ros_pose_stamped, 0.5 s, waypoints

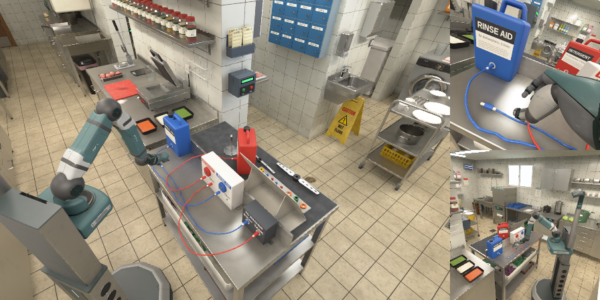R 586 -56 105, 33 28 -90, 81 -58 11, 17, tips 15 24 124, 15 69 125, 6 43 74. Base. Camera -340 -802 1138, 72 26 -64, 34 -94 1
pose: {position: {x: 0.5865, y: -0.0559, z: 0.1047}, orientation: {x: -0.862, y: -0.457, z: -0.215, w: 0.048}}
gripper: {position: 0.0171}
thumb: {thumb_x: 0.0151, thumb_y: 0.0242, thumb_z: 0.1238}
index: {index_x: 0.0152, index_y: 0.0692, index_z: 0.1251}
middle: {middle_x: 0.0063, middle_y: 0.0433, middle_z: 0.0739}
base: {forward: 0.0000, left: 0.0000, turn_left: 0.000}

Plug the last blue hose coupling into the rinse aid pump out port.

pose: {position: {x: 0.6149, y: -0.0248, z: 0.0757}, orientation: {x: -0.872, y: -0.393, z: -0.271, w: 0.107}}
gripper: {position: 0.0177}
index: {index_x: 0.0150, index_y: 0.0688, index_z: 0.1251}
middle: {middle_x: 0.0062, middle_y: 0.0435, middle_z: 0.0733}
base: {forward: 0.0002, left: 0.0000, turn_left: 0.001}
